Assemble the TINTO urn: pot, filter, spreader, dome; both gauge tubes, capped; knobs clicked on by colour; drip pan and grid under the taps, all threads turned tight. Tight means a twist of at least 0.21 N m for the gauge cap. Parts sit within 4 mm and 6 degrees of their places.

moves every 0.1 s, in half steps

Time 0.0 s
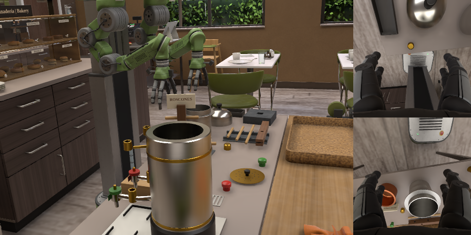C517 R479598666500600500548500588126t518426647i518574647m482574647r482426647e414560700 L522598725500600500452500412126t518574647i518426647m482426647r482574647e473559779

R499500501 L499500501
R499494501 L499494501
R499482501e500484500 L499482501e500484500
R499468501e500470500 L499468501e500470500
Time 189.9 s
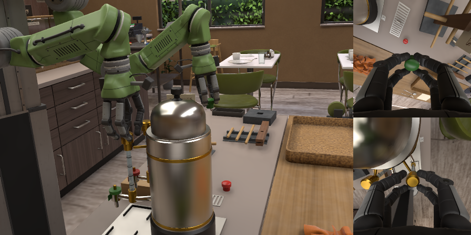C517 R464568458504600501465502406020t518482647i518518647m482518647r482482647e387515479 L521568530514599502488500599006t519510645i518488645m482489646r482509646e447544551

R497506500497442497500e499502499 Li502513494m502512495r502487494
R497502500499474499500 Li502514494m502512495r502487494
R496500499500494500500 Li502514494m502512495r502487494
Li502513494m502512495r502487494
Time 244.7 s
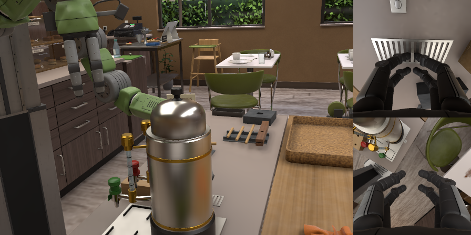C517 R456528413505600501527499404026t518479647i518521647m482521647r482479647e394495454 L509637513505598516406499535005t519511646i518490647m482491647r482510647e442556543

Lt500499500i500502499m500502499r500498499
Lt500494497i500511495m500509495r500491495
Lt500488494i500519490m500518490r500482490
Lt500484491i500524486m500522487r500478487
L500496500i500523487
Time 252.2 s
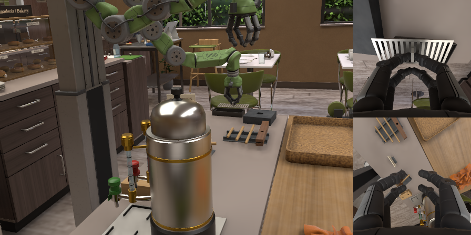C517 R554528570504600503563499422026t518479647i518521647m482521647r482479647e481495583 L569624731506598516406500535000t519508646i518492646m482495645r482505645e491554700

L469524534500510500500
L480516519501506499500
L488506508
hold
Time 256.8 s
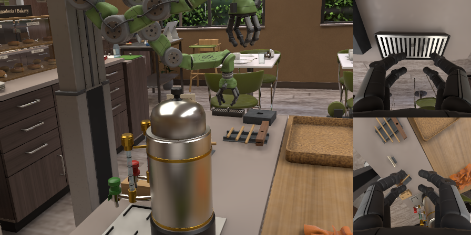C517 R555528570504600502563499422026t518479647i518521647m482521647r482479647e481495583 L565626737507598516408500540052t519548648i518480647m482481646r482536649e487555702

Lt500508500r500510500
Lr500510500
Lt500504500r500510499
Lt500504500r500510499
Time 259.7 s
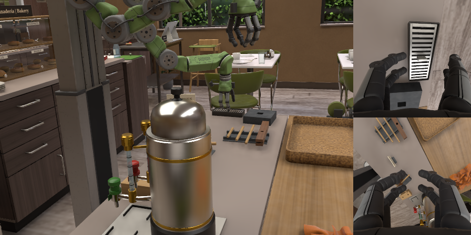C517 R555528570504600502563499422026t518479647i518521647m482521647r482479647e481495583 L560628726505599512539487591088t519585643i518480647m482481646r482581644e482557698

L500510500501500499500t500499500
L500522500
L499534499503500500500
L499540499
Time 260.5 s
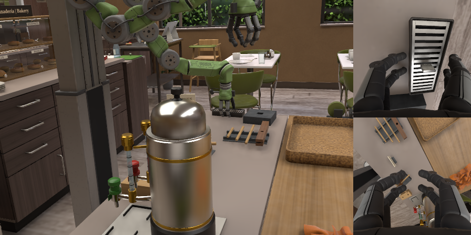C517 R555528570504600502563499422026t518479647i518521647m482521647r482479647e481495583 L560639726505599514539485591087t519583643i518480647m482481646r482581644e484557698

hold
hold
Lt500491503i500510498m500511497r500496502
Li500512496m500512496r500496501
Lt500491502i500512495m500512495
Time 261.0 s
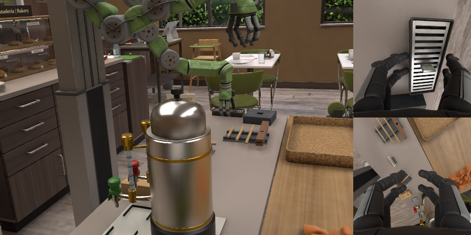C517 R555528570504600503563499422026t518479647i518521647m482521647r482479647e481495583 L560639726505599514539485591073t519576645i518487645m482488644r482579645e484557698

Lt500491502i500512495m500512495r500497501
Lt500489501i500511494m500511494r500496501
L499496499t499487502i500511494m500511494r500495501
Li500511494m500511494
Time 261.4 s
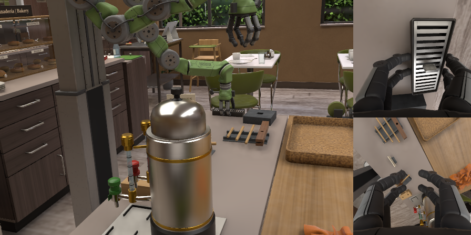C517 R555528570504600502563499422026t518479647i518521647m482521647r482479647e481495583 L560639726505599514539485591068t519575643i518491643m482492642r482577645e484557698

Li500511495r500493502
Lr500489503
Lr500489504
hold
hold
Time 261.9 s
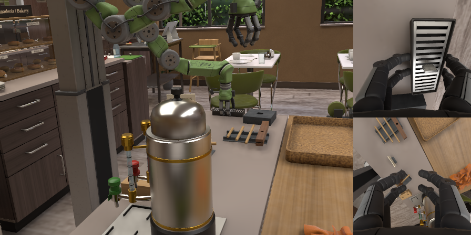C517 R555528570504600502563499422026t518479647i518521647m482521647r482479647e481495583 L560639726505599513539486591067t518574643i518491643m482492642r482575645e484557698

L499486499
L499472499
L500454500
L501438499500502500500
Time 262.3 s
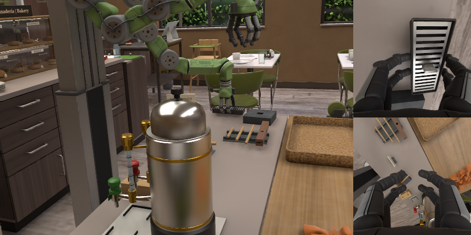C517 R555528570504600502563499422026t518479647i518521647m482521647r482479647e481495583 L560636726505599513539486591067t518574643i518491643m482492642r482575645e483557698

L510422498500506500500
L515412498500512500500
L521404498500516500500
L524400498500518500500
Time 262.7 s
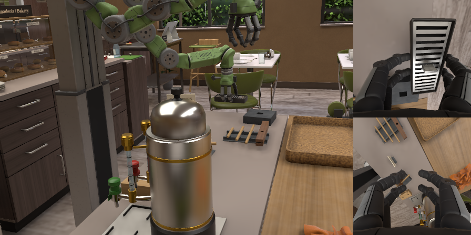C517 R554528570504600502563499422026t518479647i518521647m482521647r482479647e481495583 L563620726507599513545486588067t518574643i518491643m482492642r482575645e484555698

L528398499500518500500
L527400497501518501500
L528400496501518501500
L528400496499518501500
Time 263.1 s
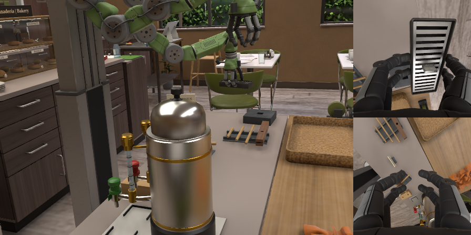C517 R555528570504600502563499422026t518479647i518521647m482521647r482479647e481495583 L569599725508599512556485582067t518574643i518491643m482492642r482575645e490549699

L524408498499516501500
L520420499500514500500
L513442498500510500500
L507462498500506500500
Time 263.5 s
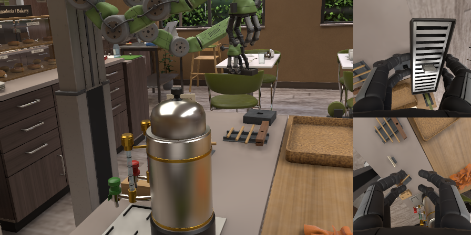C517 R555528570504600502563499422026t518479647i518521647m482521647r482479647e481495583 L575581725509599510565486575067t518574643i518491643m482492642r482575645e497542701

L501480499
hold
hold
L496498499501500499500
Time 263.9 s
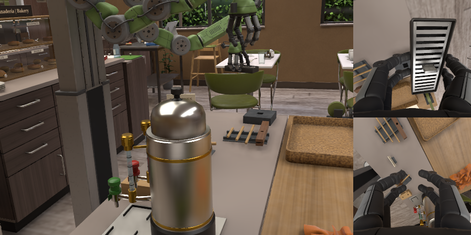C517 R555528570504600502563499422026t518479647i518521647m482521647r482479647e481495583 L575579725509599510566486574067t518574643i518491643m482492642r482575645e498541701

hold
hold
hold
B500496498
B501488493
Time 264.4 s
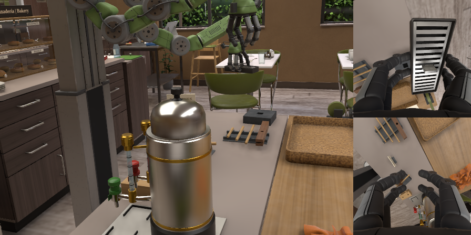C517 R554528570504600502563499422026t518479647i518521647m482521647r482479647e481495583 L575579724509599510566486574067t518574643i518491643m482492642r482575645e498541700

B501478488
B501470483
L495490487 B501462478
B502454474
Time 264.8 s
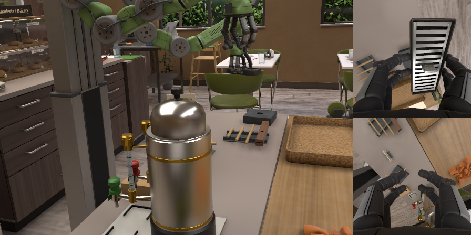C517 R547528552504600502559499419026t518479647i518521647m482521647r482479647e474495568 L575579706510599510569486571067t518574643i518491643m482492642r482575645e496541685

B502447471
B502442467
B501438464
B501434463
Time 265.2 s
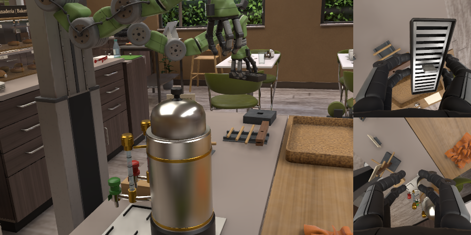C517 R532528522504600502552499415026t518479647i518521647m482521647r482479647e458495541 L572579673510599509575486565067t518574643i518491643m482492642r482575645e491541655

B501432462
B501430460
B501430460
B502431461
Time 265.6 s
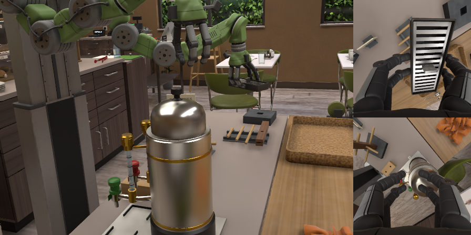C517 R506528483505600501542499409026t518479647i518521647m482521647r482479647e435495509 L564579628511599508582486556067t518574643i518491643m482492642r482575645e481541619

B502434462
B501438464
B501442467
B501448471
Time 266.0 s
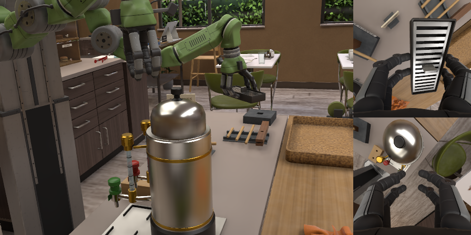C517 R475529444505600501531499405026t518479647i518521647m482521647r482479647e411495483 L549578581512599507588486546067t518574643i518491643m482492642r482575645e469541587

B502454474
B501462478
B501470482
B501478487
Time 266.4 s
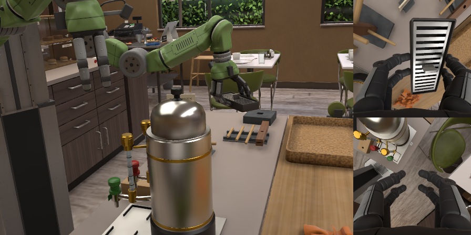C517 R455529424505600501525500403026t518479647i518521647m482521647r482479647e395495467 L538578556513599506591486540067t518574643i518491643m482492642r482575645e459541568

B501487493
hold
hold
L498504493500502500500 B500500500
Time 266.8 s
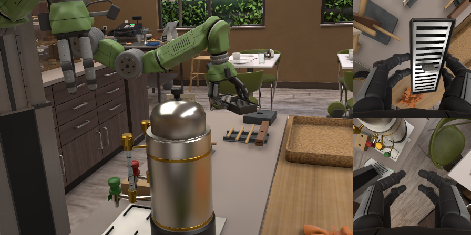C517 R452528421505600501524499403026t518479647i518521647m482521647r482479647e391495465 L537578552513599506591486538067t518574643i518491643m482492642r482575645e457541564

L492508473500504500500
L482514446500506500500
L473520423501510499500
L462534414501512499500
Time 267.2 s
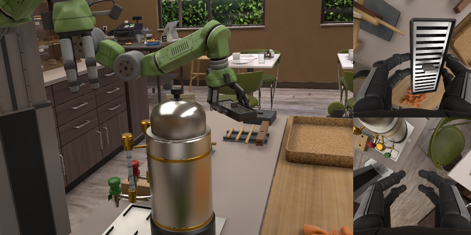C517 R452528421505600500524499403026t518479647i518521647m482521647r482479647e391495464 L534582542513599506593486534067t518574643i518491643m482492642r482575645e455543560

L456550418499514499500
L445564436497514500500
L440572453499514499500
L432580470500514500500
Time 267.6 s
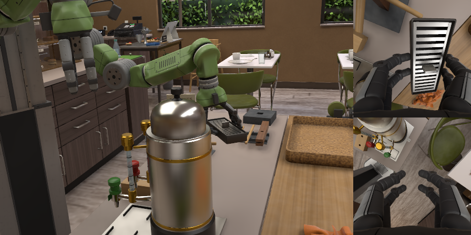C517 R452528421505600500524499403026t518479647i518521647m482521647r482479647e391495464 L524595528514599504596486525067t518574643i518491643m482492642r482575645e446549557

L428582480500514500500
L423578486499514499500
L419570488499514499500
L408556491500514500500
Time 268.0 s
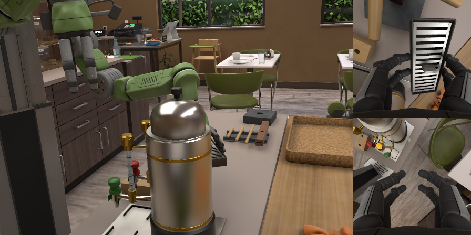C517 R452528421505600500524499403026t518479647i518521647m482521647r482479647e391495464 L508612524514599503598486515067t518574643i518491643m482492642r482575645e432557561

L399540491499514501500
L391522495499514501500
L388504498500514500500
L388494498500512500500
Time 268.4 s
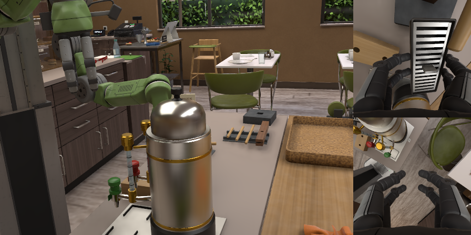C517 R452528421505600500524499403026t518479647i518521647m482521647r482479647e391495464 L486618523514599501599486504067t518574643i518491643m482492642r482575645e416561569

L390488499500512500500
L390488499499512501500
L390488499499512501500
L388486498499512501500
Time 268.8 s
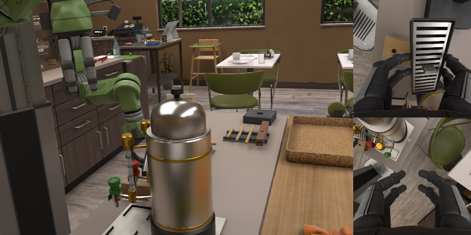C517 R452528421505600500524499403026t518479647i518521647m482521647r482479647e391495464 L463616523514599500599486496067t518574643i518491643m482492642r482575645e403561580

L388486498500514503500
L389488496500514503500
L391492492499514501500
L401506472499516501500
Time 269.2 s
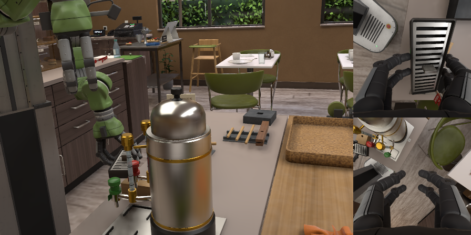C517 R452528421505600500524499403026t518479647i518521647m482521647r482479647e392495464 L440614522514599498598486486067t518574643i518491643m482492642r482575645e400558593

L419520447500518503500
L456538424500518503500
L491550410500516503500
L516552403499514501500
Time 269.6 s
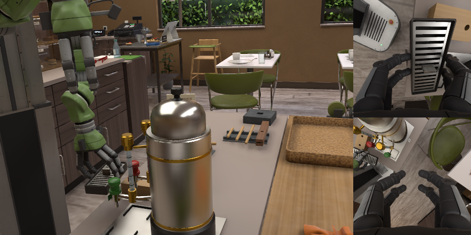C517 R452528421505600500524499403026t518479647i518521647m482521647r482479647e392495464 L430621508513599497596487474067t518574643i518491643m482492642r482575645e406561585

L524552406499512501500
L526548413497512500500
L525542423499510499500
L519530444499508499500
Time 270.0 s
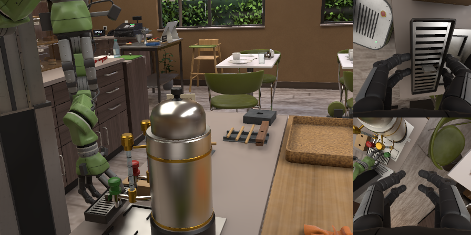C517 R452528421505600500524499403026t518479647i518521647m482521647r482479647e391495464 L435632490512599496593487465067t518574643i518491643m482492642r482575645e410563567

L513518463
L506508481
hold
hold
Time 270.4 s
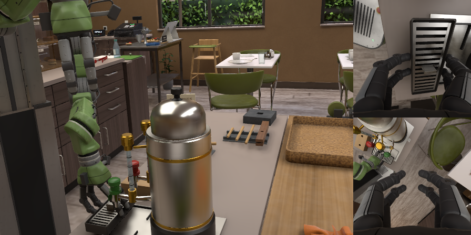C517 R452528421505600501524499403026t518479647i518521647m482521647r482479647e391495464 L436635485512599496592487464067t518574643i518491643m482492642r482575645e411563562

hold
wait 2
L501498501
hold
hold
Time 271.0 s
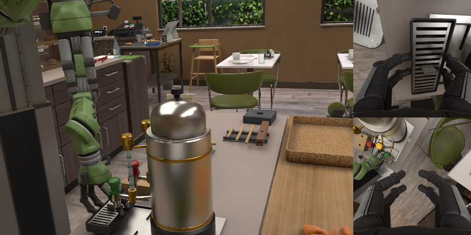C517 R452528421505600500524499403026t518479647i518521647m482521647r482479647e391495464 L437635485512599495592487464067t518574643i518491643m482492642r482575645e411563562

hold
L505496494499502499500
L518496487
L530496482
L539498481497500500500
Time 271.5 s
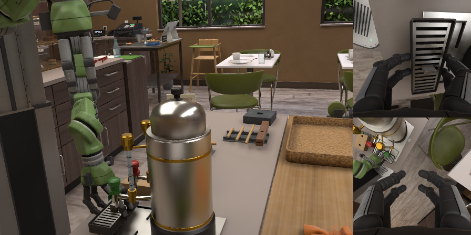C517 R452528421505600500524499403026t518479647i518521647m482521647r482479647e391495464 L439635483512599495592487463067t518574643i518491643m482492642r482575645e413562559

L543498483
L542498484
L532500489
L520500494
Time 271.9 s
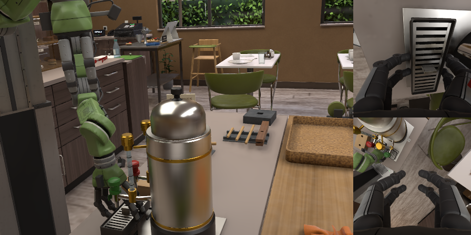C517 R452528421505600500524499403026t518479647i518521647m482521647r482479647e391495464 L449635478512599494592487463067t518574643i518491643m482492642r482575645e416561555

L510500498
hold
hold
hold
hold
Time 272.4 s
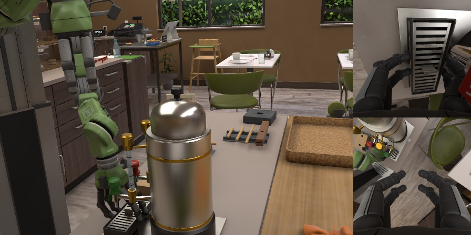C517 R452528421505600500524499403026t518479647i518521647m482521647r482479647e391495464 L450635478512599494592486463067t518574643i518491643m482492642r482575645e416561554

L497502500501500499500
L497506500
L497508500
L499508501
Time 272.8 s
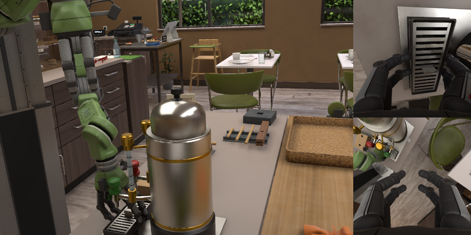C517 R452528421505600500524499403026t518479647i518521647m482521647r482479647e391495464 L450637478513599495592486463067t518574643i518491643m482492642r482575645e416561553

L499506501
hold
L499498501
hold
Lt500500501i500494499m500493500r500506497
Lt500499502i500495499m500495499r500512494
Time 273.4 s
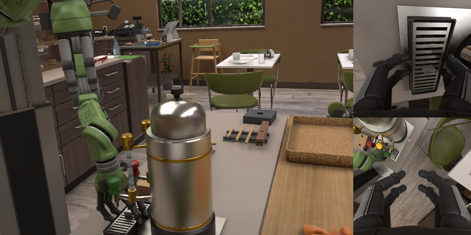C517 R452528421505600500524499403026t518479647i518521647m482521647r482479647e391495464 L450638478513599494592486463068t518574643i518490643m482492642r482575645e416561553

Lt500495504i500495499m500495499r500513494
Li500494499m500493500r500506497
Lt500497502i500493500m500491501r500498501
L497502503t500502500i500495501r500495502
